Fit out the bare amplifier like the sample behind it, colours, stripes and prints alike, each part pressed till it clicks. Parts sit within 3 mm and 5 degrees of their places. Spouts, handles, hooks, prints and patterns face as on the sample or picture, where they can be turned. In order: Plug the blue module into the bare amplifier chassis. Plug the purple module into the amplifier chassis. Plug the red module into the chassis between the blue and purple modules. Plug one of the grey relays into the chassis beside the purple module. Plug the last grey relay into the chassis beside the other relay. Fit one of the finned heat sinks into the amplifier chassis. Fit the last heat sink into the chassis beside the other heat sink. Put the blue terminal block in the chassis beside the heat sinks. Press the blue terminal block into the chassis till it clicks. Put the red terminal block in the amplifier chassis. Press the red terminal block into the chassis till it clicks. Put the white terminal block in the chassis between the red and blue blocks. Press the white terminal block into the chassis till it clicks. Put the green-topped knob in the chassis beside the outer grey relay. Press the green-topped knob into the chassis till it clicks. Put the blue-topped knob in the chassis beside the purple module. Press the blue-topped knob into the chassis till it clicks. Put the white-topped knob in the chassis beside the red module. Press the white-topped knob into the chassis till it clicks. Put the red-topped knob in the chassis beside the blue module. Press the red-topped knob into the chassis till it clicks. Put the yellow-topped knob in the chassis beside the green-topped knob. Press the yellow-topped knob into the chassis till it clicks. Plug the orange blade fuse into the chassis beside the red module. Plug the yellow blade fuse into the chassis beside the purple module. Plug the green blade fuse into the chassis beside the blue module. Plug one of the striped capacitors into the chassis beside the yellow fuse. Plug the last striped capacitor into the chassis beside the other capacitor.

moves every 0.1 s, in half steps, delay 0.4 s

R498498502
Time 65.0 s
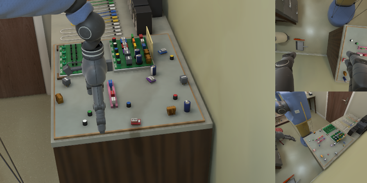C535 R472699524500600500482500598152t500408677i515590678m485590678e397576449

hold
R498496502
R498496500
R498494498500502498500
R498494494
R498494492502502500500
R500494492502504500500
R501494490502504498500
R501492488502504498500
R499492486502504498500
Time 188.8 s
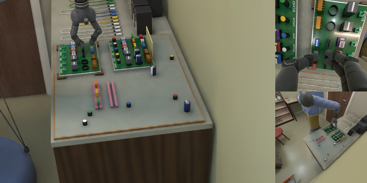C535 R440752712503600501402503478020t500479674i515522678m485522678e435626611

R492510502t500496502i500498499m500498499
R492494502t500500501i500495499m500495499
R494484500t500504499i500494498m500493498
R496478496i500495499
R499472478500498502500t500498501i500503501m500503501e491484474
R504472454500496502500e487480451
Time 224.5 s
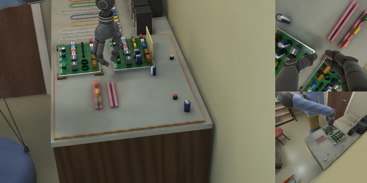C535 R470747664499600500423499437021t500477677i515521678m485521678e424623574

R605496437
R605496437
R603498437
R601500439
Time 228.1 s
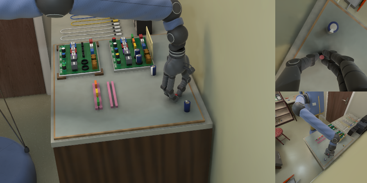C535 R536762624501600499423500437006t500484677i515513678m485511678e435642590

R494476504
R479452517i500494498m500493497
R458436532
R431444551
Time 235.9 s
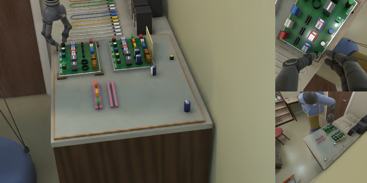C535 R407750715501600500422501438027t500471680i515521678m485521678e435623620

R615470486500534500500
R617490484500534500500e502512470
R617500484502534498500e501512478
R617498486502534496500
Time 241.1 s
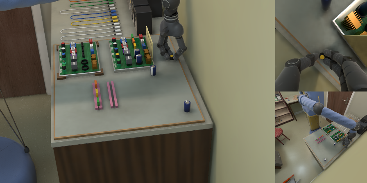C535 R536762696505600501419503558012t500483677i515517678m485517678e441649637

Rt500507497i500495498m500496498
Rt500510496i500493497m500495497
hold
R496488500i500492497m500495498
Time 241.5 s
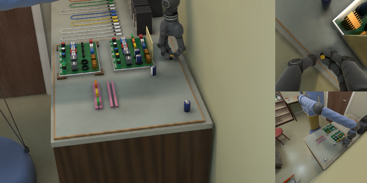C535 R536762696505600501419503558006t500486678i515515679m485514679e441649637

R496474500t500507497
R498452502e495476514
R498432502
R490422501
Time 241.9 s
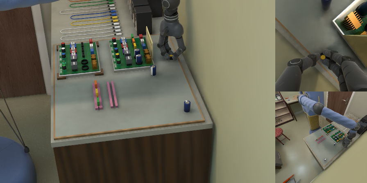C535 R536762696505600501419503558004t500488676i515515678m485513678e441649637

R478422499
R450426495
R422434490
R400456489e482438425
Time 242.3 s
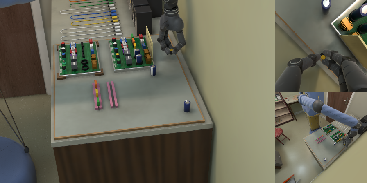C535 R536753696505600501419504558004t500488676i515515678m485513678e440642637

R388480488500502504500e480446427
R382494488e484470425
R382500488502500504500e486486423
R382500488e486492427
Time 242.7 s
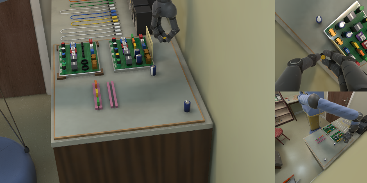C535 R526737695506600501419504558004t500488676i515515678m485513678e437630625

R382498488502500506500e485494435
R380500488e485496439
R382500488e487500443
R382498488502500504500e487500449
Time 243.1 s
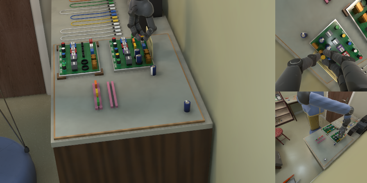C535 R501735692505600501419504559004t500488676i515515678m485513678e432620607

R382498490e486500453
R382500490e488504461
R382502490500500506500e488504461
R382506488e490506465
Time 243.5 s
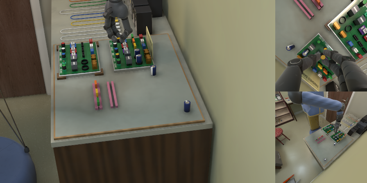C535 R475735689504600502419502559004t500488676i515515678m485513678e429617592

R382512488502500504500e492508468
R386530490502500504500e499520476
R392548490e509534486
R414560492500500504500e514544495
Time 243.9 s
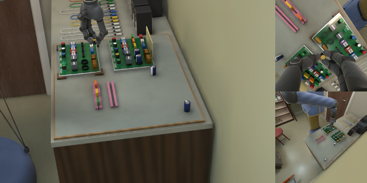C535 R450735686503600503419501559004t500488676i515515678m485513678e425616583

R440560495e516544499
R466542498
R486522501
hold
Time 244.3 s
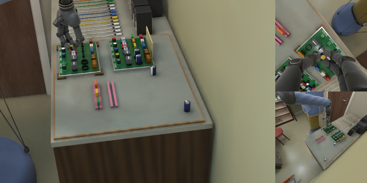C535 R426741683502600504419499559004t500488676i515515678m485513678e425619578

hold
R498498502
hold
hold
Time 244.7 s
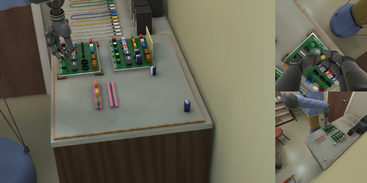C535 R417751682501600504419498559004t500488676i515515678m485513678e427626579

hold
hold
R500498502
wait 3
R500500500504500504500
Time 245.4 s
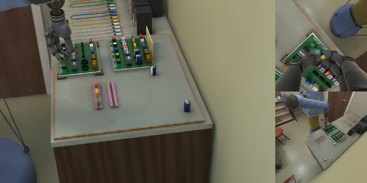C535 R417751682500600504419498559004t500488676i515515678m485513678e427626579

R500502498506500506500
R500504498504500504500
R498506502
R498508504
R498508502
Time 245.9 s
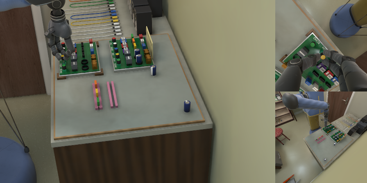C535 R418752682499600505419496559004t500488676i515515678m485513678e427627578

hold
hold
R498498502
hold
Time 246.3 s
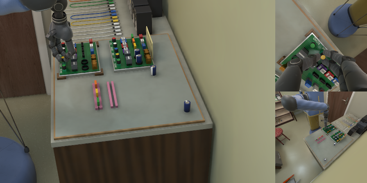C535 R418753682497600507419494559004t500488676i515515678m485513678e427629576

Rt500505498i500494498m500496499
R498502502t500502499i500498499m500499499
R498504502t500499500i500501500m500501500
R498504502t500498500i500502500m500502500
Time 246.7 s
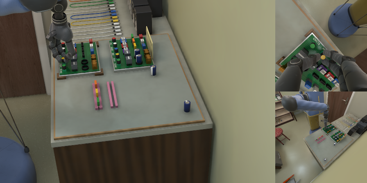C535 R418754682497600507419494559004t500488676i515515678m485513678e427630576

R498502502t500497500i500503500m500503500
Rt500497500i500503500m500504500
Ri500503500
Ri500501500
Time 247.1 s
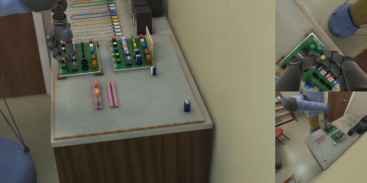C535 R418755682497600507419494559006t500487676i515516678m485514678e427631576

Rt500497500i500499500
R498498502
R498496502
R498488502
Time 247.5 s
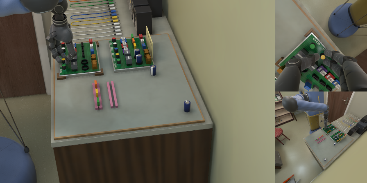C535 R418755682497600507419494559012t500484677i515519678m485517678e428631576

R496478502
R492474508498500500500
R485474513494500498500
R477484521490500495500e511474551
R473496523488500495500e515478561
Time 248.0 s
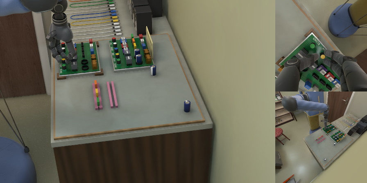C535 R418754682497600507419494559015t500481677i515518678m485518678e427630576

R481508515e512496539
R492514506
R498516500
R496520500
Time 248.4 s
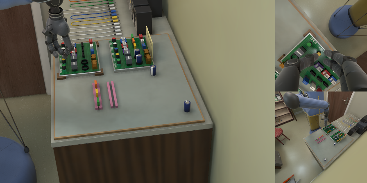C535 R414750684499600502419498559015t500481677i515518678m485518678e428625582

R496526502
R494530502t500497502
R494530502
Rt500496504
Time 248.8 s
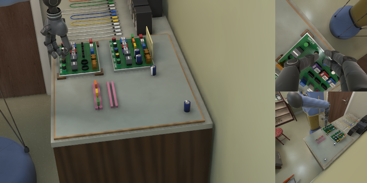C535 R413752685501600500419501559014t500482675i515518678m485518678e430625588

Rt500495505
hold
R492526504t500491506i500502500m500502500
R492510504t500490506
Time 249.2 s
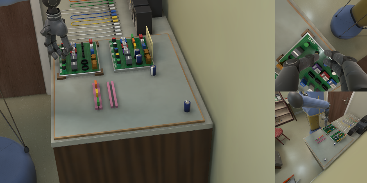C535 R413753685502600499419503559013t500483674i515518678m485518678e431625589

R494494502t500489506
R496486500
R502478496502498502500t500491503
R515470483502490502500t500500499e482482463
R530468466500482502500t500505497e475480445
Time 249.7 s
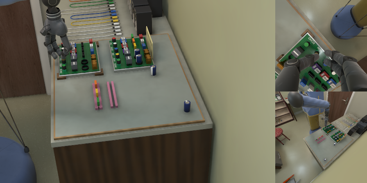C535 R413752686502600499419502559015t500482676i515520678m485519678e430624590

R553480443500470500500e470492426
R574492426500458500500t500504498e465500410
R584498416500454500500e463506412
R585498412500454500500e462508420
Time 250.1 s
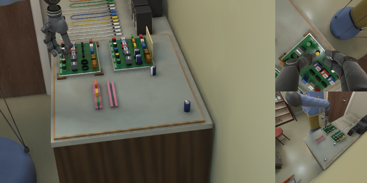C535 R414748684500600500417500556025t500472680i515520678m485520678e428622585

R585500412500452498500e464506428
R583504414498452498500e469508440
R576516424498456498500e478514455
R565528435498464498500e486520465
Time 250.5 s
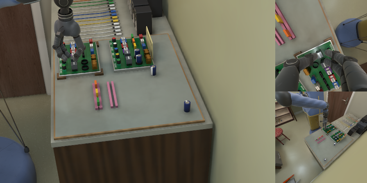C535 R430745668499600500405499530020t500478677i515520678m485520678e421621568

R542526458498476498500e495518482
R519516481498488498500
R504506496498494498500
R498500502500498498500
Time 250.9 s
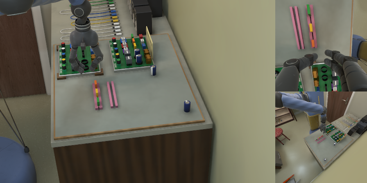C535 R448747649499600500400499495019t500478677i515520678m485520678e414622554

hold
R498498502
R500500502
R500508502
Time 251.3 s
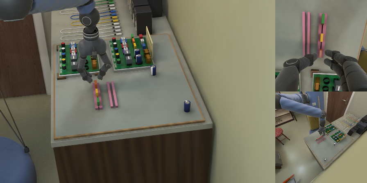C535 R454752642499600500401499483019t500478677i515520678m485520678e413625552

R498516502
R498520502
R500522502
R498518502
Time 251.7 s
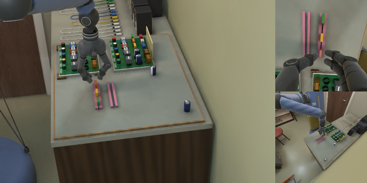C535 R454752642500600500401500483019t500478677i515520678m485520678e413625551

R498512502
R498504502
hold
hold
